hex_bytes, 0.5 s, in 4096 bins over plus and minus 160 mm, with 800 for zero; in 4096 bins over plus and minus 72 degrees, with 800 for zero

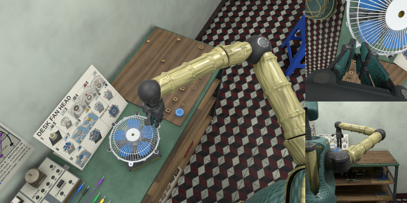R -91 992 504, 1 100 0, -85 0 53, 12. Base. Camera 1201, -9 85 52, 99 11 0

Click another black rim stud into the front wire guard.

E1A80476C7F77FC668FFF800800800
